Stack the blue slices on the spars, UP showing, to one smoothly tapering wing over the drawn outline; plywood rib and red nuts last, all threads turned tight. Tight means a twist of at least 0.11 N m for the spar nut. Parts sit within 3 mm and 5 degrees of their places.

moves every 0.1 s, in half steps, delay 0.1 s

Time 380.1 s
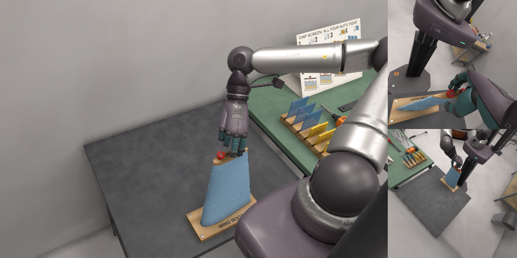C545 R536673401499600500520500402031t515524624i524570626m506569625r490540566l478540559e614600410

R497498495501362498500e382482543
R500498494501362498500e382434517
R500498494501360496500e380392493
R502498494501362496500e387378472
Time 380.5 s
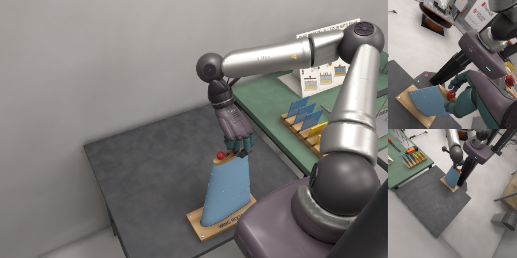C545 R536673400499600500579500438031t515524624i524570626m506569625r490540566l479539560e595593415

R502496494501362498500
R503496497500362500500e441418461
R503498497500362500500
R503498497501362498500
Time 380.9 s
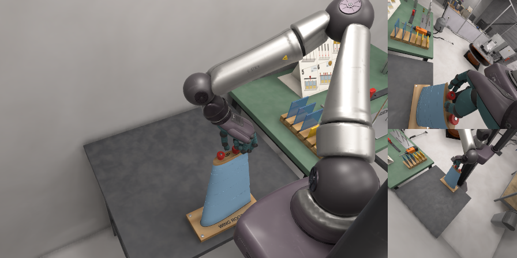C545 R536673400500600500597500524031t515524624i524570626m506569625r490540566l479539560e583578409

R503498497501362498500
R503498497501362498500
R503498497500364500500e577476465
R503498497500364500500
